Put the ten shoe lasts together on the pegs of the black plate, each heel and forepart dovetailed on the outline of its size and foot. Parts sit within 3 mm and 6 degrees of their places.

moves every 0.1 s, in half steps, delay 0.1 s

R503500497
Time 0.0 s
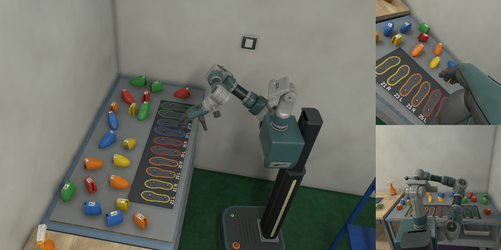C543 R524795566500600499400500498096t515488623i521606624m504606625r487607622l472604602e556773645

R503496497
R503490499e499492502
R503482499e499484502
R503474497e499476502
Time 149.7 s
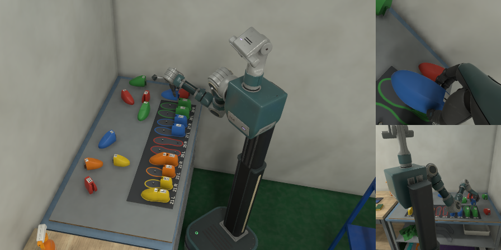C543 R505843696519598497516500599037t515520624i524574625m506571625r490543556l478541551e564814631

hold
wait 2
R497496497
hold
R499498496
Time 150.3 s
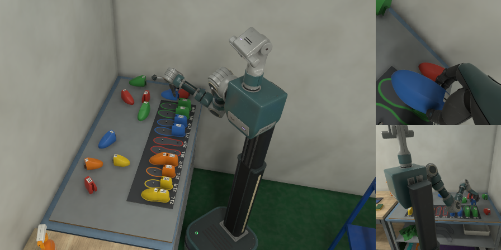C543 R505843696519598498516499599037t515520624i524574625m506571625r490543556l478541551e563814631

hold
hold
B501501500
B505505500
B513514499
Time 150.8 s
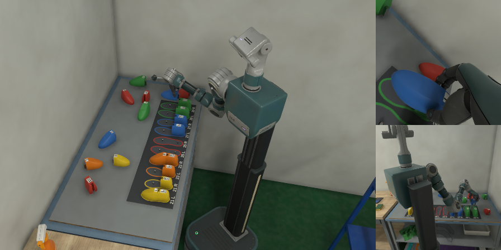C543 R505843695519598497516499599037t515520624i524574625m506571625r490543556l478541551e563814631

B523523499
B532532499
B538539499
B542543498
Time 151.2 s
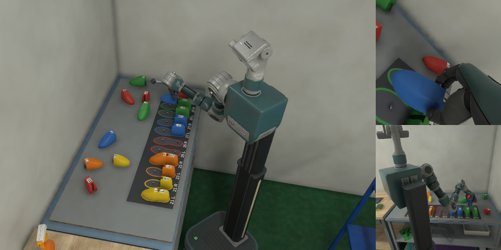C543 R504843683519598497517500599037t515520624i524574625m506571625r490543556l478541551e562814618

B544544498
B543542498
B539539498
B533534499
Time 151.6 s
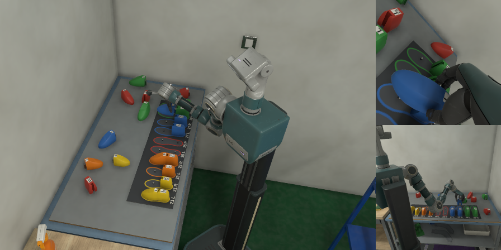C543 R500843657519598497517499599037t515520624i524574625m506571625r490543556l478541551e558814592

B527528499
B519519499
B509509499
hold
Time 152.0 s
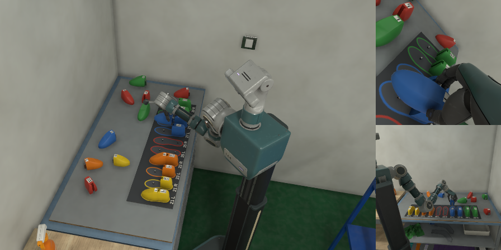C543 R498843639519598498517499598037t515520624i524574625m506571625r490543556l478541551e555814575

hold
hold
hold
hold
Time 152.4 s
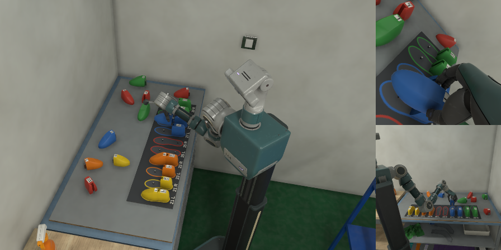C543 R498843640519598497518500598037t515520624i524574625m506571625r490543556l478541551e555814574

hold
hold
hold
hold
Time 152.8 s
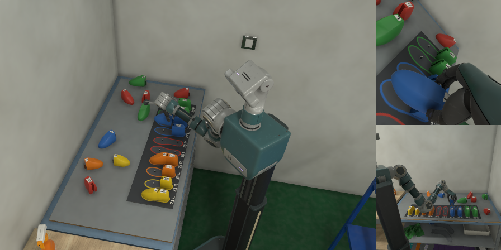C543 R498843639519598497517499598037t515520624i524574625m506571625r490543556l478541551e555814574

R501498498
R503504499501498498500
R502512501501496498500
R502516501
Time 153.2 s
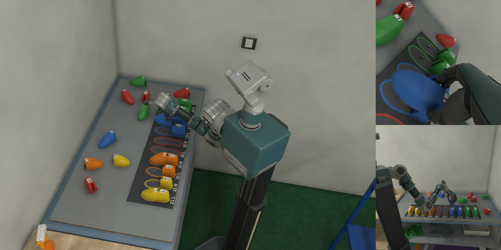C543 R498843640519598497517499599037t515520624i524574625m506571625r490543556l478541551e556814574

R501514498
R501514498
R499514497
hold
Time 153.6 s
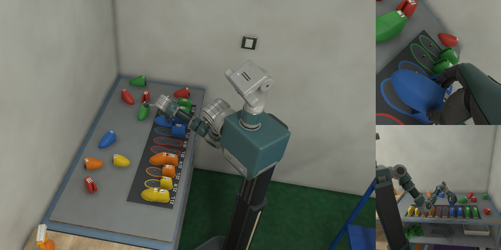C543 R498847640520598498516499599037t515520624i524574625m506571625r490543556l478541551e556814573

hold
hold
R501514498
R501528496
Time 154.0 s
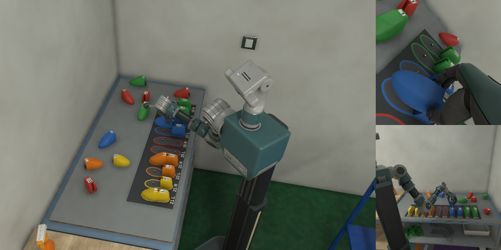C543 R498848640520598498516499599037t515520624i524574625m506571625r490543556l478541551e556814573

R503536497
R501538496
R501538496500500500500t503535488m499485495
R501536496
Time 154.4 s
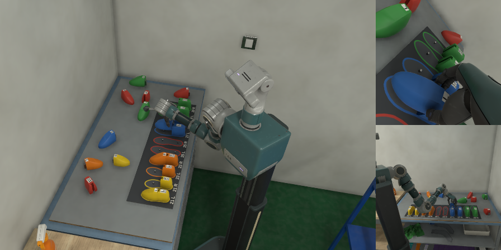C543 R498854640520598498516499599037t516520624i524574625m506571625r490543556l478541551e556815571

R501532496
R501528496
R501524496
R503522497
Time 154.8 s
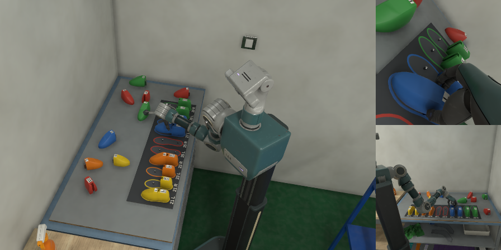C543 R498860640521598498516498599037t515520624i524574625m506571625r490543556l478541551e555816570

hold
R501508496
hold
hold
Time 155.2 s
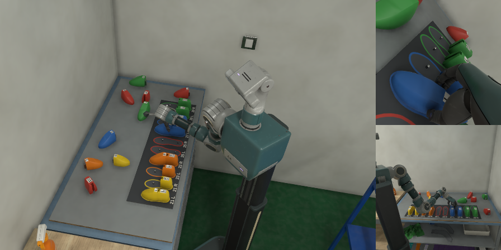C543 R499863640521598498516498599037t514520624i524574625m506571625r490543556l478541551e555816569

Rt503527492i498485496m500489497
Rt501510498i499495499m500496499
R501502496t500499500i500501500m500501500
R501496496t500499500
R501474496t500499500i501502500m500502500
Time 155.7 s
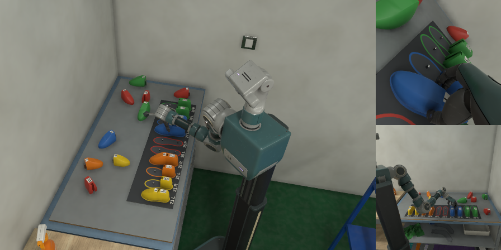C543 R499863640520598498516499599041t514518624i524575625m506572625r490543556l478541551e555816569

R498446493t500499500i500502500m500502500e503492516
R481432476501498504500t500495500i500505500m500506500r500499501l500499501e495494513
R465436457501498509500i500505500m500506500r500499502l501498503e485502501
R447456440502498511500t501497500i500502500m500505500r500499505l500498505e476510485
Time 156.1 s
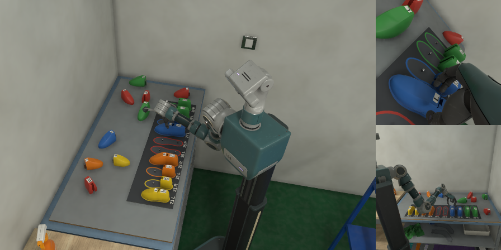C543 R496852637518598498515499599047t514515624i524579625m506576625r490542556l478541551e556816571

R436478430502498513500r500499504e469514474
R432492424501498515500r500499507l500500502e467516469
R432498424500498517500m501501500l500501503e467516467
R433500427502498518500r500499504
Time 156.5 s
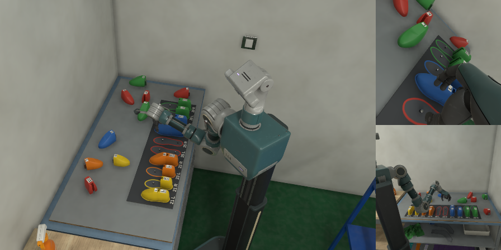C543 R481848622507600500513499599051t515513624i524580625m506579625r490541563l478539556e550818565

R433498427503498516500
R434500425501498515500r500500501l501500501
R434500425500498517500l501499502e467510467
R433500427502498518500
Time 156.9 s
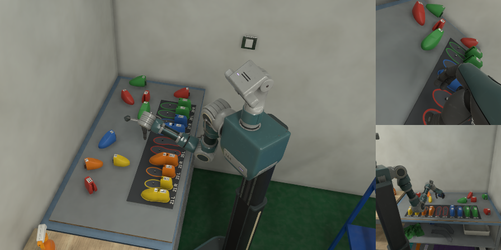C543 R466848607495600502512499599052t515513624i524580625m507580625r490540566l478540558e543822557

R434498429502498518500
R435500427500498517500
R434502425500496517500
R433504427501496515500e467500469
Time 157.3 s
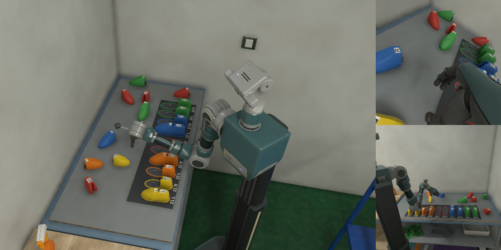C543 R450848591482598503511499599052t515513624i524580625m507580625r490540566l479539560e536823548

R438508431501498515500e471498487
R453516447502500513500e480496508
R472520466501498509500e489496517
R488514485e495496513
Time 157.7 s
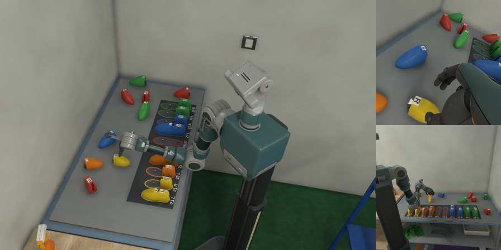C543 R437851578473596504509498600052t515513624i524580625m507580625r490540566l479539560e530823545

R499504496e498498506
Re499498504
hold
R503502499
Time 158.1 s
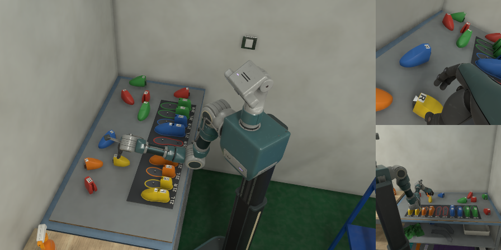C543 R436852577472596504509498600052t515513624i524580625m507580625r490540566l479539560e530823546

R496522501499502502500
R490540503
R487550502
R487550502500502500500t500503500i500497500m500497500
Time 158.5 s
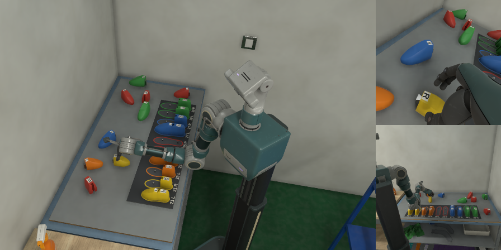C543 R434859578471596504509499600052t515513624i524580625m507580625r490540566l479539560e529823546

R489538500t500509500i500491500m500492500
R494524500t500512500i500488500m500488500
R498512499t500511500i500487500m500488500
Rt500510500i500494500m500501500
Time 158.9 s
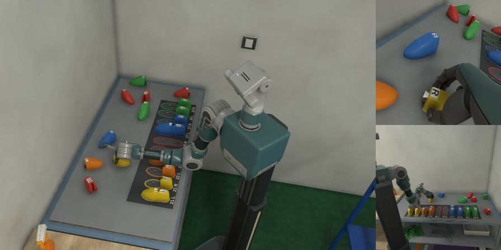C543 R432866578471596504510499599035t515521624i524570626m507572625r490540566l479539560e527823544

Rt500500499i500499500m499500500
Rt501513497i499494498m499493498r500500499l500500499
R504500499t502525493i498486496m499484495r500500497l500500497
R504482499t503535488i497482494m499481493
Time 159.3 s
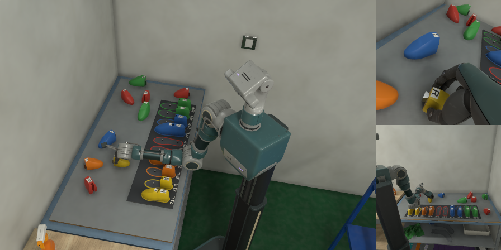C543 R432866578471596504510499599033t515522624i524567626m506572625r490540565l479539559e527822544

R503460499t503535487r500500497l501500497
R503426499499500502500t503536487i497482494m500481493r500500497l501501498e493496514
R505402498499496502500i498482494l501501498
R512410496500484500500r500500497l500500498
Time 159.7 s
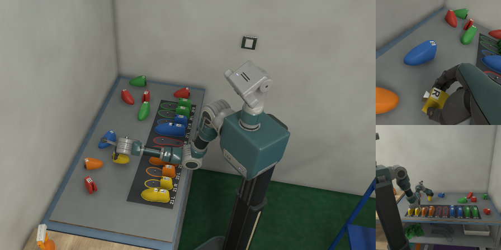C543 R432855577471596504510499599031t515523624i523566625m506570625r491540561l479540556e527822545

R521436490500470500500l500500498
R526462488500464500500r500500497l500500498
R526476488500462500500
R524486487500462500500r499501498l500501498
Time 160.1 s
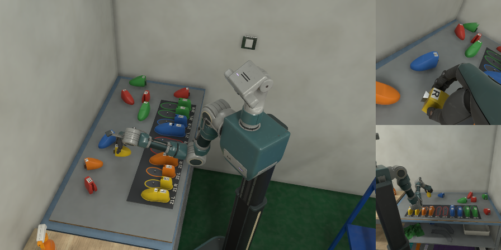C543 R435843575471596497488499599030t515523624i524566625m507570626r491540559l479540553e532822551

R523490485502462501500e545494540
R523492485502464501500e544492542
R524494486500464500500r500501499l500501499
R524496486500462500500
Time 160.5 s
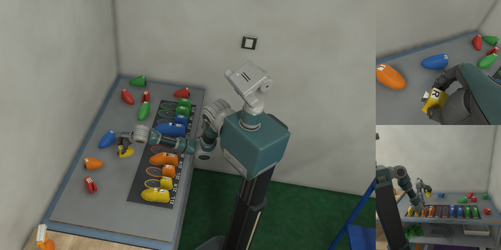C543 R440841572473596490461499592030t515523625i524566625m507570626r490541557l478541552e542821558

R524498486499462502500
R524498486499462502500r500502499
R524498486500462500500
R524498486500464500500
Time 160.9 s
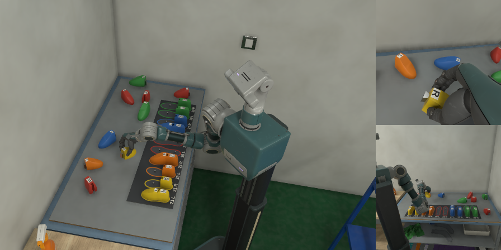C543 R445841569477596482436499577030t515523625i524566625m507570626r490543556l478542551e551818566

R523498485500464500500
R523498485500462500500e528466551
R524498486500462500500e526462552
R524498486500462500500e523462549
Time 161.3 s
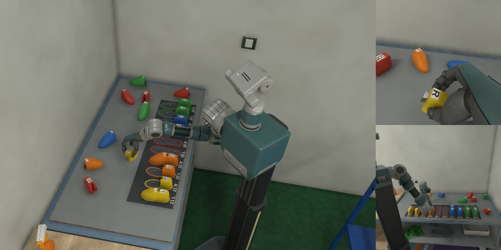C543 R450841565484596476417500556030t515523625i524566625m507570626r490543556l478542551e559812576

R523498483500464500500e519462547
R523498483502464501500
R525500484502462501500
R525500484500462500500
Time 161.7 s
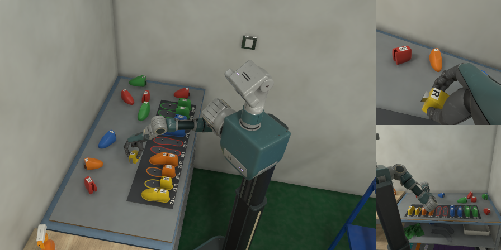C543 R455841562491596473405499530030t515523625i524566625m507570626r490543556l478542551e563804586

R523500483500464500500
R523498485500464500500
R523498483500462500500
R525500484500462500500e492460533
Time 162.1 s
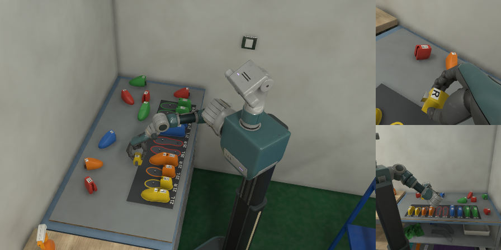C543 R460841559499596472400500502030t515523625i524566625m507570626r490543556l478542551e564794595

R525500484502464501500e496482516
R523498483502464501500e495492507
R523498483500462500500e494500500
R523500485500462500500e490496505
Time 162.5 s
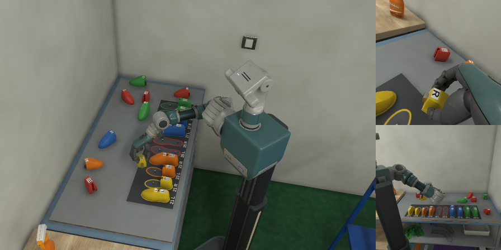C543 R466841556507596473404500474030t515523625i524566625m507570626r490543556l478542551e564789600

R523498485502462501500e489502502
R523498485502462501500e489510496
R523498483500462500500e487504502
R523500483502462501500
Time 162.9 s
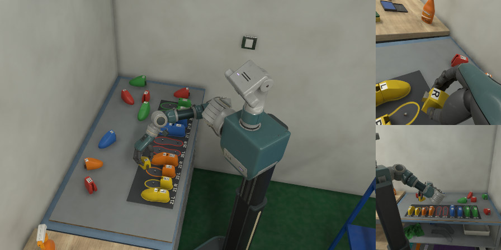C543 R471841553514596476415500447030t515523625i524566625m507570626r490543556l478542551e562790599

R523500483502462501500
R525500484502464501500
R525500484500464500500
R523502483500462500500
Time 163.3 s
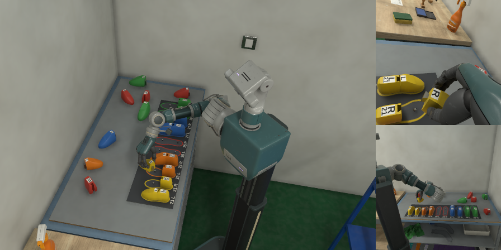C543 R476841550520596482433500426030t515523625i524566625m507570626r490543556l478542551e559787602

R523502485502462501500
R523504485502462501500
R523506483502464501500
R523510483500464500500
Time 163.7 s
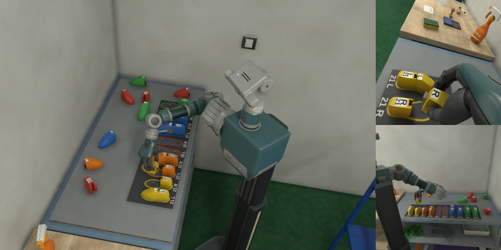C543 R481842547524596489457500410030t515523625i524566625m507570626r490543556l478542551e553785604

R523514485500464500500
R519520488500472500500
R514524490502480501500
R507516494502490501500
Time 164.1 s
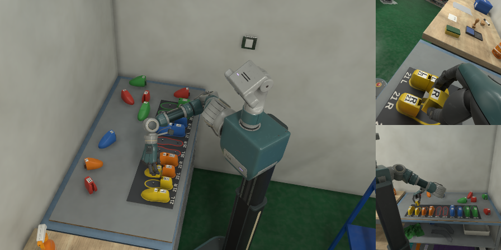C543 R486846544526596495480500402030t515523625i524566625m507570626r490543556l478542551e547785604

Rt504536486
hold
hold
R501502498501500503500
R501506498504498506500
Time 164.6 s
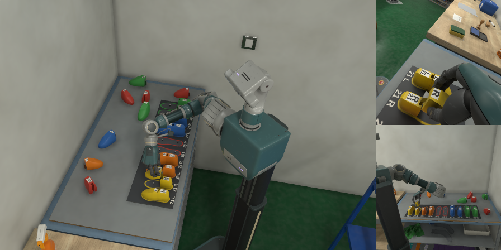C543 R486847544526596496482501402030t515523624i524566625m507570626r490543556l478542551e546785604

R501510498
R501514498502500501500
R501516498
R501516498
